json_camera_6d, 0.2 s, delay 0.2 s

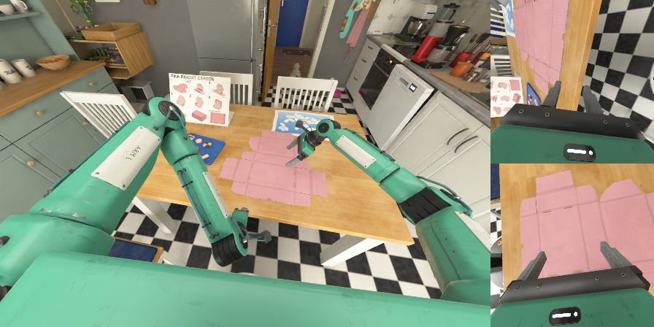R 210 -39 784, -55 46 69, 21 -73 65, 110. L -7 202 620, 15 -5 99, -16 98 7, 45. Base. Head 6 49. Camera 684, 0 -66 -75
{"right": {"position": [0.210, -0.039, 0.784], "rotation": [-0.806, -0.507, -0.305, 0.210, -0.727, 0.654], "gripper": 0.110}, "left": {"position": [-0.007, 0.202, 0.620], "rotation": [0.976, 0.168, -0.142, -0.159, 0.985, 0.070], "gripper": 0.045}, "base": [0.000, 0.000, 0.000], "head": [0.108, 0.848]}

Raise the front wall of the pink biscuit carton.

{"right": {"position": [0.176, -0.049, 0.870], "rotation": [-0.809, -0.502, -0.305, 0.207, -0.730, 0.651], "gripper": 0.110}, "left": {"position": [-0.008, 0.202, 0.621], "rotation": [0.975, 0.168, -0.142, -0.160, 0.985, 0.070], "gripper": 0.045}, "base": [0.000, 0.000, 0.000], "head": [0.106, 0.847]}
